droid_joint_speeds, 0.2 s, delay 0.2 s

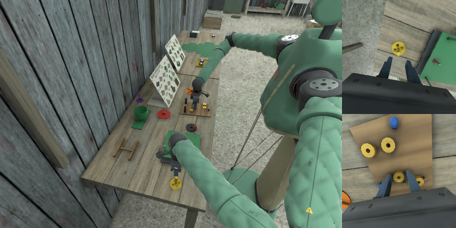R joints 69 59 -106 120 62 -68 -117, 559 -279 24, -1 0 -100, -9 100 0, 40. L joints 70 75 -93 125 72 -74 58, 566 396 140, 0 -1 -100, 9 -100 1, 36. Torso joints 810. Base. Camera 484 890 944, 17 -73 -66, -97 -24 2

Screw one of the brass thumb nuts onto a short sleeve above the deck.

[0.00, -0.01, -0.01, 0.01, -0.04, -0.03, 0.03, 1.00, 0.00, 0.00, 0.00, 0.00, 0.00, 0.00, 0.00, 0.67, 0.000, 0.000, 0.000, 0.00]
